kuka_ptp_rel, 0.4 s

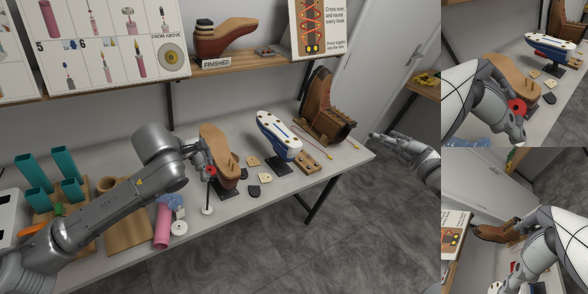R joints -41 70 74 144 -130 80 -22, 395 -526 353, 99 4 -12, -1 -93 -37, 104, tips 9 -10 133, 25 112 135, 7 113 135, -11 113 131. L joints 66 34 -47 117 64 -73 68, 575 -87 219, -26 -42 -87, -87 49 2, 20, tips 15 -21 122, 18 -68 124, 7 -47 71, -11 -45 63. Torso joints 627. Base. Camera 176 118 713, 64 -37 -67, -44 -89 7

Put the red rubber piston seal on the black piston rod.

L: PTP_REL {A1 -1.28, A2 0.00, A3 -0.72, A4 0.30, A5 -1.59, A6 0.76, A7 -0.43}
L: GRIP(5.4)
